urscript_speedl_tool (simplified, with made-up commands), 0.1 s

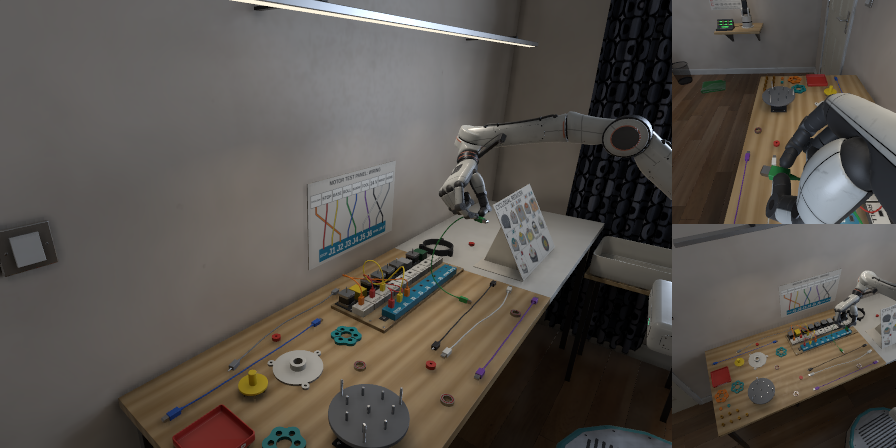R 417 396 1113, 33 82 -48, -83 1 -55, 2, tips 25 50 155, 26 81 157, 10 64 88, -14 61 79, -32 60 72. Base. Camera 717, 0 35 94, 100 -1 0

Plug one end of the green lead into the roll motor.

speedl(in_tool([-0.048, 0.000, -0.008, -0.09, -0.14, -0.07]), a=5)
rq_move(255)
set_thumb([0.000, 0.000, 0.000])
set_index([0.000, 0.000, 0.000])
set_middle([0.000, 0.000, 0.000])
set_ring([0.000, 0.000, 0.000])
set_little([0.000, 0.000, 0.000])
set_base([0.000, 0.000, 0.00])
